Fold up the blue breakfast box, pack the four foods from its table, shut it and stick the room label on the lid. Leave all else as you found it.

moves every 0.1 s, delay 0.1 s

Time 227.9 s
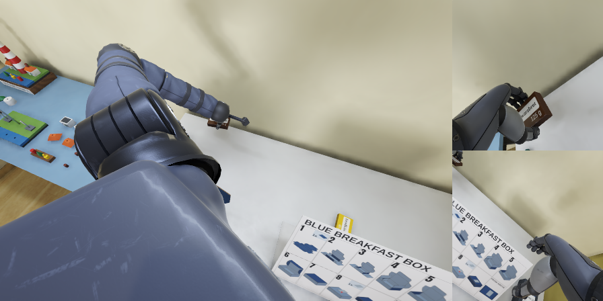C558 R623609231505600503531496595085t515497624i521597626m504597625r488598622l472598606e587581134 L500667393478597511474505404053t515487624i521419625m504419625r488419622l472424609e441574356 E557558

L545475472503505499500
L541471472503506498500
L538466472504507498500
L534462473504508498500
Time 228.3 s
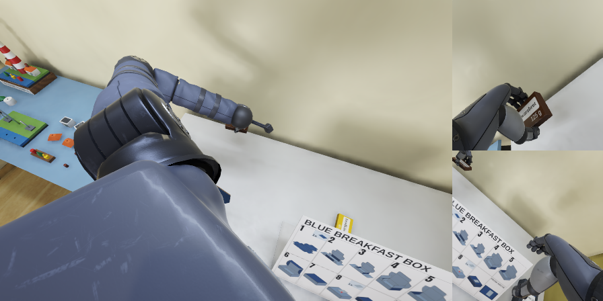C558 R623609231505600503531496595085t515497624i521597626m504597625r488598622l472598606e587581134 L520656380481597518466510407053t515487624i521419625m504419625r488419622l472424609e446580356 E557558

L531458475505509498500
L528456475505509498500
L526455475505510498500e513500505
L525454475505510497500e515500505
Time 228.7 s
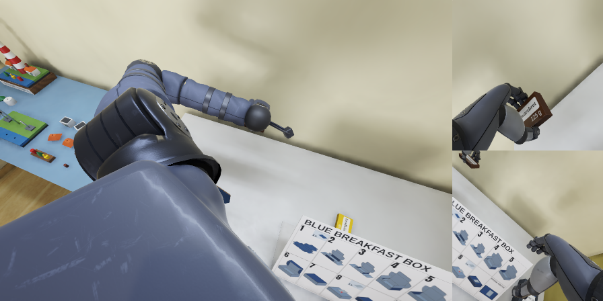C558 R623609231505600503531496595085t515497624i521597626m504597625r488598622l472598606e587581134 L535634368488595529452520414053t515487624i521419625m504419625r488419622l472424609e452581357 E557558

L525454476505510497500e518503504
L524455476505510498500e522505503
L522459478505509498500e524505503
L517470484504506498500
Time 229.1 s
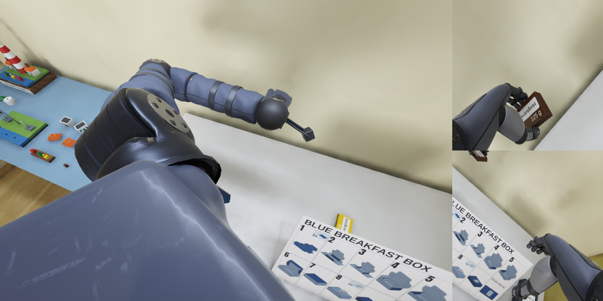C558 R623609231505600503531496595085t515497624i521597626m504597625r488598622l472598606e587581134 L544616359496593536442527423053t515487624i521419625m504419625r488419622l472424609e461583359 E557558

L511481490502504499500
L505491495
hold
hold
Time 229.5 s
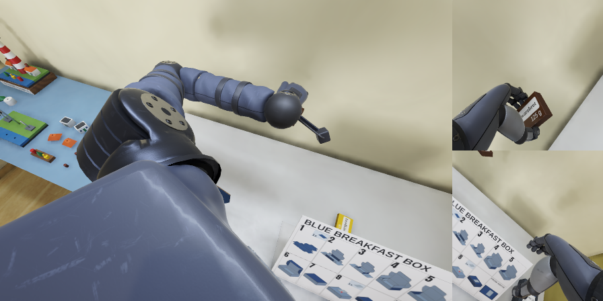C558 R623609231505600503531496595085t515497624i521597626m504597625r488598622l472598606e587581134 L549609355499592539439530427053t515487624i521419625m504419625r488419622l472424609e465584359 E557558

hold
hold
B495500502
B486500504
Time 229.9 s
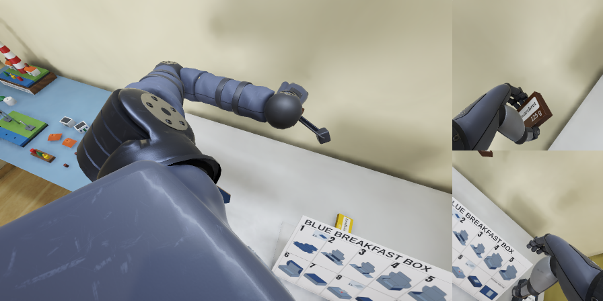C558 R623609231505600503531496595085t515497624i521597626m504597625r488598622l472598606e587581134 L549609355499592539439530427053t515487624i521419625m504419625r488419622l472424609e464584358 E557558

B476500507
L495497498501500499500 B467500510
B459499513
B452499515
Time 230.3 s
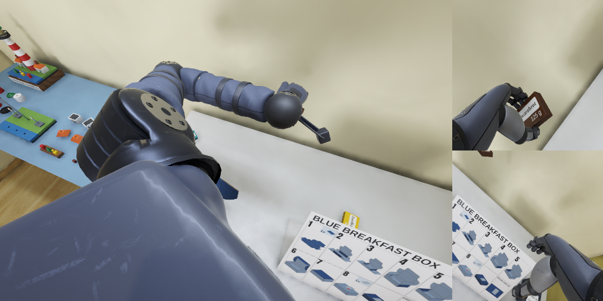C558 R623609231505600503531496595085t515497624i521597626m504597625r488598622l472598606e587581134 L548609355499592539439531427053t515487624i521419625m504419625r488419622l472424609e464584359 E557558

B445499516
B440499517
B436499519
B434499519
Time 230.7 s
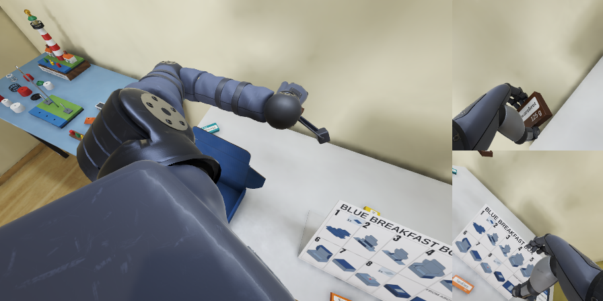C558 R623609231505600503531496595085t515497624i521597626m504597625r488598622l472598606e584581132 L548609355499592539439531427053t515487624i521419625m504419625r488419622l472424609e460584356 E557558

B433499520
B433499520
B435499519
B439499518
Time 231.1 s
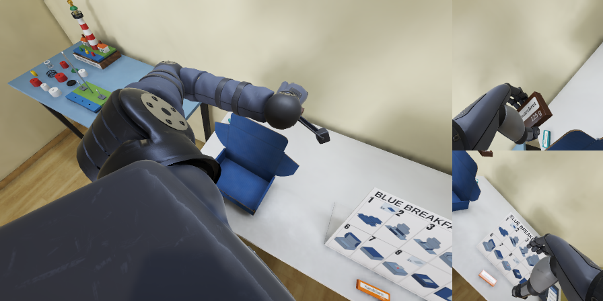C558 R623609231505600503531496595085t515497624i521597626m504597625r488598622l472598606e585581133 L549609355500592539439531427053t515487624i521419625m504419625r488419622l472424609e461584357 E557558

B444499517
B450499515
B457499512
B465500509
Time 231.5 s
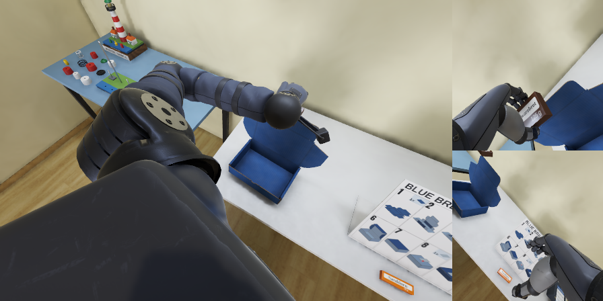C558 R623609231505600503531495595085t515497624i521597626m504597625r488598622l472598606e586581134 L549609355500592540439531427053t515487624i521419625m504419625r488419622l472424609e463584358 E557558

Lt501480497m499506499r501502499 B474500506
B484500505
B493500503
hold
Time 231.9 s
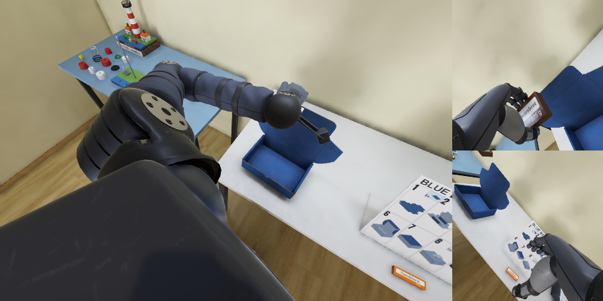C558 R623609231505600503531495595085t515497624i521597626m504597625r488598622l472598606e588581135 L549609355500592540439531427053t515487624i521419625m503419625r488419621l472424609e465584360 E557558

hold
L501500500
hold
hold
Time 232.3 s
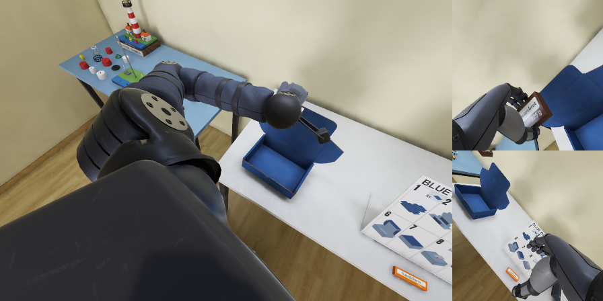C558 R623609231505600503531496595085t515497624i521597626m504597625r488598622l472598606e587581134 L548609355499592539439531427053t515487624i521419625m503419625r489419621l472424609e464584359 E557558

hold
hold
hold
L500508500499500501500
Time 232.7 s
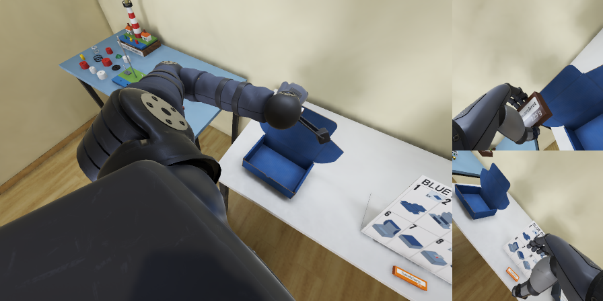C558 R623609231505600503531496595085t515497624i521597626m504597625r488598622l472598606e587581134 L549609355499592539439531427053t515487624i521419625m503419625r489419621l472424609e465584359 E557558

L500519501498500502500
L500534502496500503500
L501547502495500504500
L502555503494500505500
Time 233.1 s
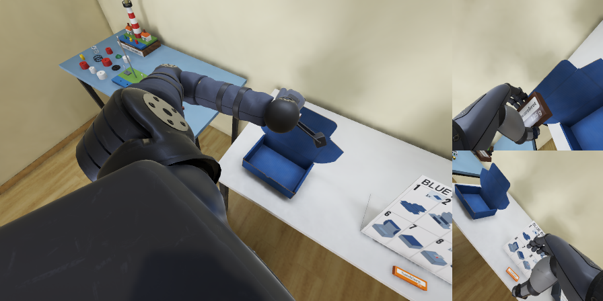C558 R623609231505600503531495595085t515497624i521597626m504597625r488598622l472598606e587581134 L549624356495594534438524425053t515487624i521419625m503419625r489419621l472424609e463588357 E557558

L502558503493501505500e499512493
L501558503493501505500e501511493
L501557503493500505500e504514492
L501557503494500505500e506516491
